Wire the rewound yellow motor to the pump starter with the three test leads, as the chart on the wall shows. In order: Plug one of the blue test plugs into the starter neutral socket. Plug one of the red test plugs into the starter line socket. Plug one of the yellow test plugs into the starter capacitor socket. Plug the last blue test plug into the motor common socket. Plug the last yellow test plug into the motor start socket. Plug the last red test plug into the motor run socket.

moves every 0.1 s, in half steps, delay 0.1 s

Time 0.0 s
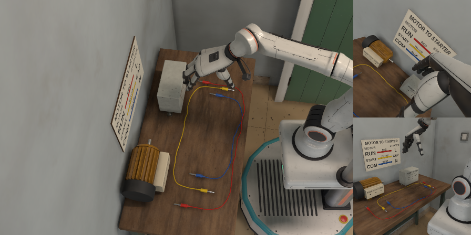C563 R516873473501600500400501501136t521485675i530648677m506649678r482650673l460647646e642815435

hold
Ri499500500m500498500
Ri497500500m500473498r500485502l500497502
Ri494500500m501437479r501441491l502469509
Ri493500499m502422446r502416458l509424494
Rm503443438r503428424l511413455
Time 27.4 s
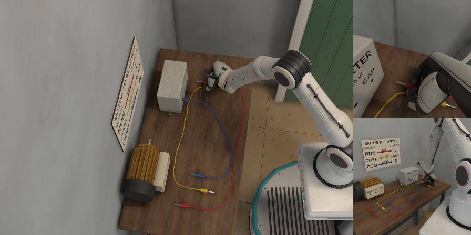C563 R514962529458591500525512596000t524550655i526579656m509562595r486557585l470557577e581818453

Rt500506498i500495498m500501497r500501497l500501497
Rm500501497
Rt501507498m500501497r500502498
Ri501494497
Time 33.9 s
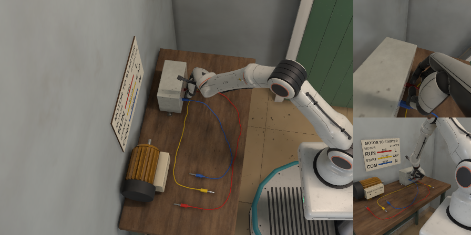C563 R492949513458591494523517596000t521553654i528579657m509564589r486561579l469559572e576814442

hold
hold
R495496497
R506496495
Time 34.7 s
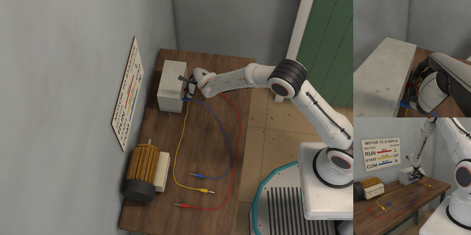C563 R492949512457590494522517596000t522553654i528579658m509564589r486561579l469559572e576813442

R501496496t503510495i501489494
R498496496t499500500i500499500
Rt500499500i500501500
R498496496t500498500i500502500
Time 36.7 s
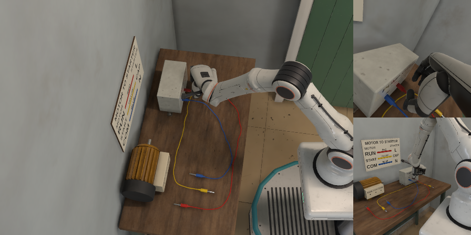C563 R499942514481597517486480597013t524542654i524592656m509562606r486557593l470556584e579808437

R527498497534458483500
R528500498533456484500
R530502499529456486500
R533502502526456491500
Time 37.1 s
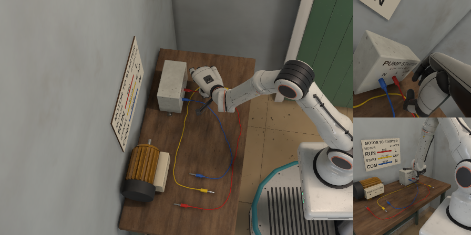C563 R505941515486592536453462579013t524542654i524592656m509562606r486557593l470556584e580807437

R538502502522454496500
R538502502517452500500
R539502503510454503500
R541504505507454505500
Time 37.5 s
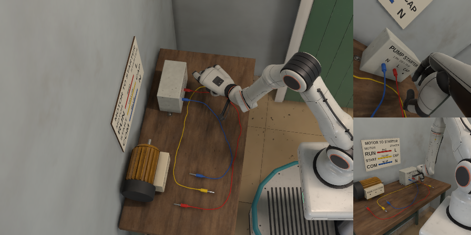C563 R511941516476586545428453551013t524542654i524592656m509562606r486557593l470556584e586807444

R540504506504454508500
R539504508501452508500
R540504509500450510500
R540506509500450507500
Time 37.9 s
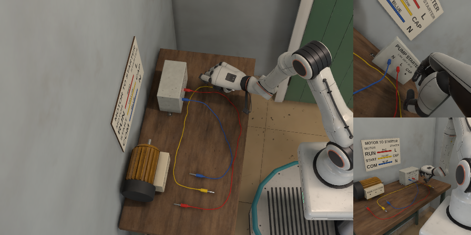C563 R518942516457583537417448520013t524542654i524592656m509562606r486557593l470556584e595809456

R540506509501448506500
R536504511503446502500
R533506509506444499500
R529506508509444494500
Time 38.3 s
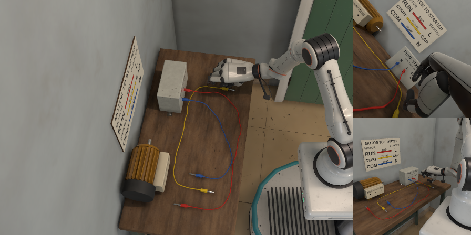C563 R525943517444580519417446485013t524542654i524592656m509562606r486557593l470556584e605816469

R526506509511446491500
R521508508513448485500
R517510507514450480500
R510510507517452480500
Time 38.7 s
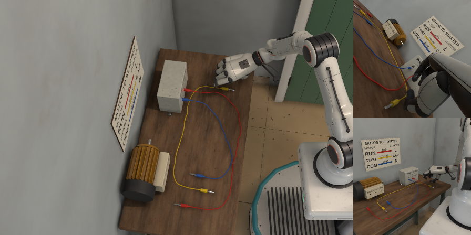C563 R530945518446584504427456447013t524542654i524592656m509562606r486557593l470556584e608823475

R507510505518452478500
R503510502517452476500
R502510501517456476500
R502506501512474484500
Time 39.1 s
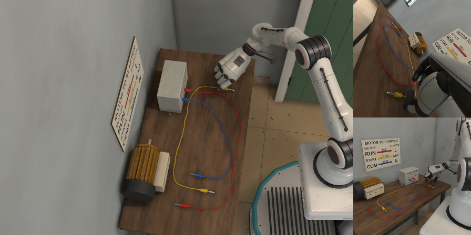C563 R532948519460591498446475420013t524542654i524592656m509562606r486557593l470556584e603828477

hold
hold
hold
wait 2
R500498497
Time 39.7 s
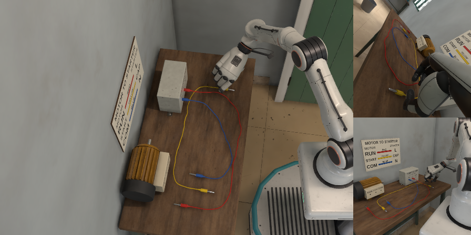C563 R533949519464593498451480415013t524542654i524592656m509562606r486557593l470556584e600830476

R498498496
hold
hold
hold
R499506502496500478500
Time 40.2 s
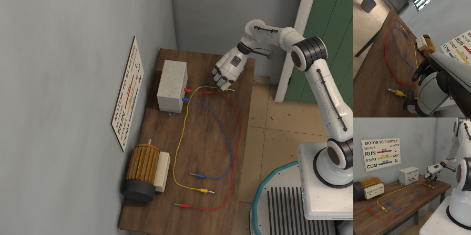C563 R532949519464593499451480415013t524542654i524592656m509562606r486557593l470556584e600830476

R498516506494500457500
R494520508493500448500
R494522508493502451500
R495532507495502455500
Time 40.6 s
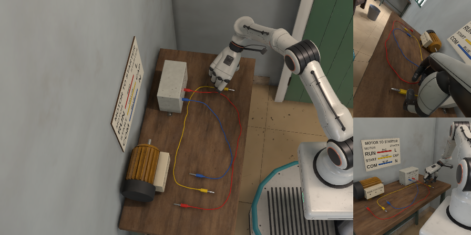C563 R533952520489599494447489416013t524542654i524592656m509562606r486557593l470556584e594837477

R497540505496500460500
R498538503498500479500
R500532500500500493500
R503518500
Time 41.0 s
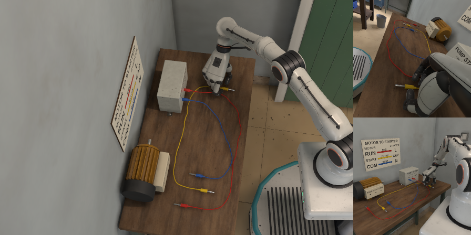C563 R533960521516598489445499416013t524542654i524592656m509562606r486557593l470556584e586854478

hold
hold
Rt500502501i500498501
Rt500504501i501496501
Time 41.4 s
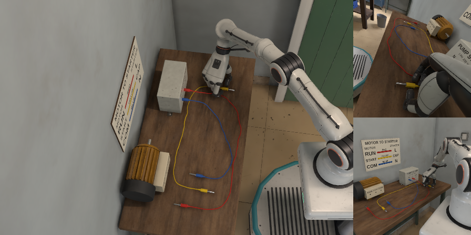C563 R534962521516598490445500416013t525542654i524592656m509562606r486557593l470556584e586856479

R501502498
R502504497t500503500i501495500
Rt499502500i500495500
Ri500495500
